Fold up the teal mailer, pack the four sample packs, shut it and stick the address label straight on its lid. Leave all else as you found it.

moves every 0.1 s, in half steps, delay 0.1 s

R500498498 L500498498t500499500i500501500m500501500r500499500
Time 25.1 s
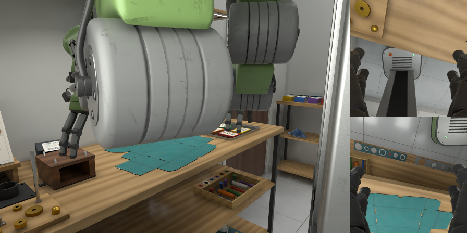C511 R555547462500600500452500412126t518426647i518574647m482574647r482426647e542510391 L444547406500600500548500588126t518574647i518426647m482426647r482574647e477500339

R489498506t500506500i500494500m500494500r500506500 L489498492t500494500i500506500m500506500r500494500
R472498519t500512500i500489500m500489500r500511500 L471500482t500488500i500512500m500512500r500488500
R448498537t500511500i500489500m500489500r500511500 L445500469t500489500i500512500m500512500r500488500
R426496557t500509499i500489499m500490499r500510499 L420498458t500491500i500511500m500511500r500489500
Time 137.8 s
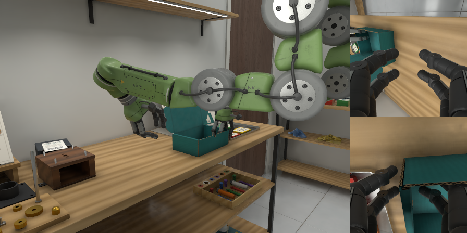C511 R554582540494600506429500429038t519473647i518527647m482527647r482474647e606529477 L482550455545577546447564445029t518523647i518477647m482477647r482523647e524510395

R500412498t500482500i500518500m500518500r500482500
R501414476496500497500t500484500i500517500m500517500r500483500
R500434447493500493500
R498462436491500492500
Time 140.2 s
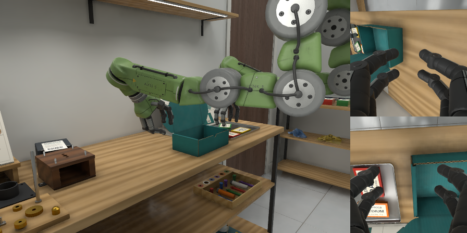C511 R562563546500600500430500429086t519449647i518551647m482551647r482449647e615519492 L491550474544577547447564444029t518523647i518477647m482477647r482523647e534510414

R503496496 B517447502
B514455502
R498496489 B510465502
B506479501
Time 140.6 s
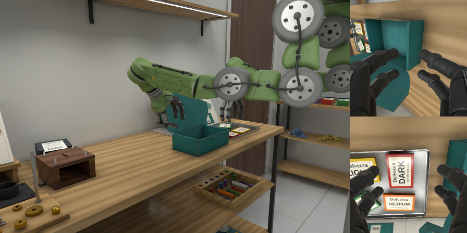C511 R571563565499600500430500429086t519449647i518551647m482551647r482449647e624519510 L500550492544577547447564444029t518523647i518477647m482477647r482523647e543510431

hold
hold
hold
hold
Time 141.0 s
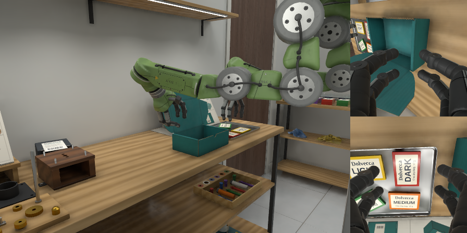C511 R571562565500600501430500429086t519449647i518551647m482551647r482449647e624519512 L500550492544576547448565444029t518523647i518477647m482477647r482523647e543510433

hold
hold
hold
hold
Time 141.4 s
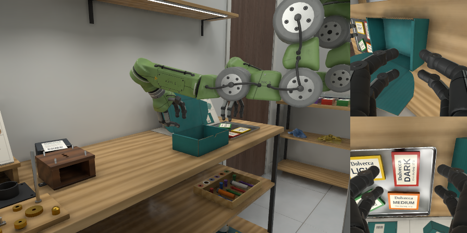C511 R571563566500600500430500429086t519449647i518551647m482551647r482449647e624519512 L500550493544577547448564444029t518523647i518477647m482477647r482523647e543510433

hold
R498516502t499502500i500499500m500499500r500501500
R494538509i500498500m500498500r500502500
R488564518500502500500
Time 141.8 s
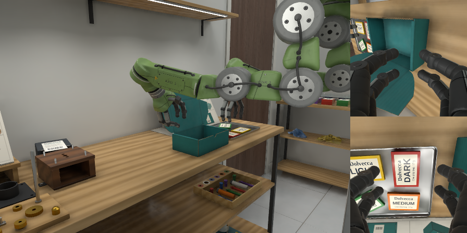C511 R570566566500600500430500429084t518451647i518550647m482550647r482450647e624521513 L500550493544576547448564444029t518523647i518477647m482477647r482523647e543510433

R486580522m500499500
R491576517500502500500
R498560508
R502540500
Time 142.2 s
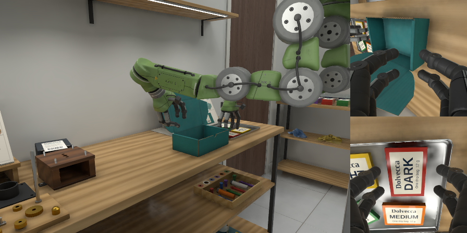C511 R568582570501600499429500430082t518451647i518549647m482549647r482451647e622526515 L500550493544577547448564444029t518523647i518477647m482477647r482523647e543510433

R502524498
R502512498
hold
hold
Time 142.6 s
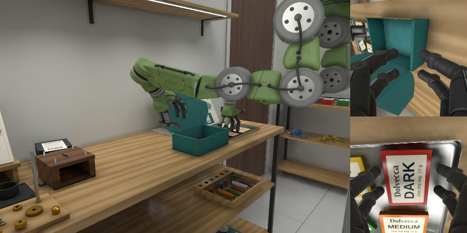C511 R568585570500600500429500430082t518451647i518549647m482549647r482451647e622528515 L500550493544577547448564444029t518523647i518477647m482477647r482523647e543510433

Rt500502500i500498500m500497500r500502500
Rt500507500i500492500m500492500r500508500
Rt500511500i500488500m500488500r500512500
Rm500495500
Rt500504500i500495500m500495500r500505500
